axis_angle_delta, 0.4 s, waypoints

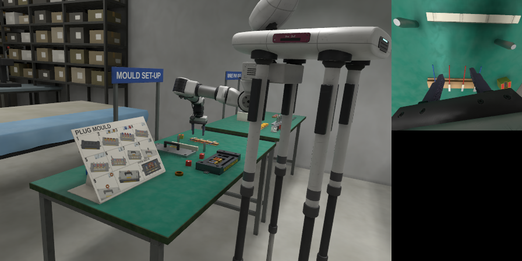R 748 -232 89, 7 -14 -99, 89 45 0, 60. Base. Camera -443 1179 523, 64 -74 -22, -75 -66 6

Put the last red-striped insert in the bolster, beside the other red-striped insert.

position: -0.1 0.0 0.0
base: 1.2 -5.4 0.0
